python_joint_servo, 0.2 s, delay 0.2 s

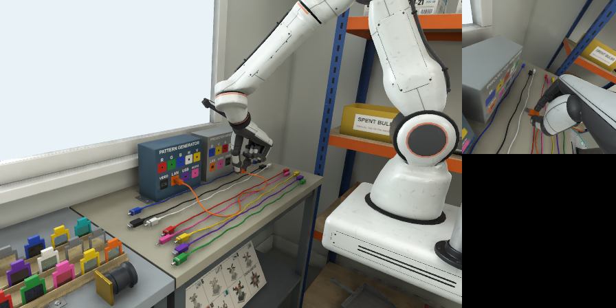R joints -15 20 119 -64 70 127, 546 -20 79, 16 -2 -99, -15 -99 0, 0, tips 22 52 176, 24 83 178, 9 64 89, -15 61 79, -31 59 72. Torso joints 486. Base. Camera 6 783 427, 56 -77 -30, -79 -61 6
arm.servo_j([-0.265, 0.347, 2.071, -1.110, 1.215, 2.222])
arm.gripper.move(0.000)
arm.move_thumb(0.022, 0.052, 0.176)
arm.move_index(0.024, 0.083, 0.178)
arm.move_middle(0.009, 0.064, 0.089)
arm.move_ring(-0.015, 0.061, 0.079)
arm.move_little(-0.031, 0.059, 0.072)
torso.move(0.486)
base.move(0.000, 0.000, 0.000)

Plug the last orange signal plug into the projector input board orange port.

arm.servo_j([-0.291, 0.332, 2.096, -1.122, 1.176, 2.215])
arm.move_thumb(0.025, 0.065, 0.172)
arm.move_index(0.024, 0.069, 0.174)
arm.move_middle(0.009, 0.065, 0.088)
